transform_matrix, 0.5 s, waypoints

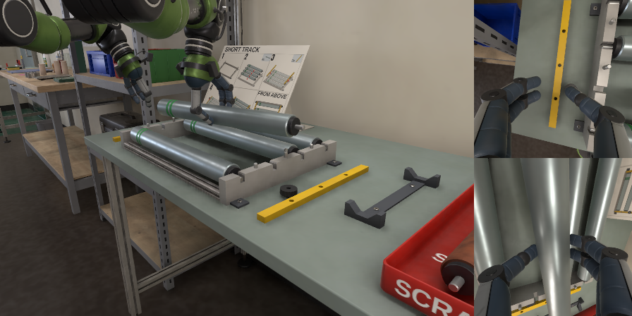R 494 67 942, 37 5 -93, 92 14 38, 39, tips 0 -28 144, 12 29 146, -12 29 146. L 477 428 935, 36 19 -92, 3 -98 -19, 34, tips 0 26 145, 12 -26 146, -12 -25 146. Base. Camera 16 -572 1111, 61 72 -34, 76 -65 -3
right matrix: -0.150 0.916 0.373 0.494 0.989 0.141 0.051 0.067 -0.006 0.377 -0.926 0.942; gripper: 0.039; thumb: 0.000 -0.028 0.144; index: 0.012 0.029 0.146; middle: -0.012 0.029 0.146
left matrix: 0.933 0.034 0.357 0.477 -0.036 -0.982 0.186 0.428 0.357 -0.186 -0.915 0.935; gripper: 0.034; thumb: 0.000 0.026 0.145; index: 0.012 -0.026 0.146; middle: -0.012 -0.025 0.146
base: 0.000 0.000 0.000

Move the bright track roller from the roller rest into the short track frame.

right matrix: 0.000 0.981 0.194 0.482 1.000 0.000 0.001 0.108 0.001 0.194 -0.981 0.902; gripper: 0.025; thumb: 0.000 0.004 0.131; index: 0.012 0.001 0.136; middle: -0.012 0.001 0.136
left matrix: 0.933 0.034 0.358 0.477 -0.036 -0.982 0.185 0.427 0.358 -0.186 -0.915 0.935; index: 0.012 -0.025 0.146
base: 0.000 0.000 0.001
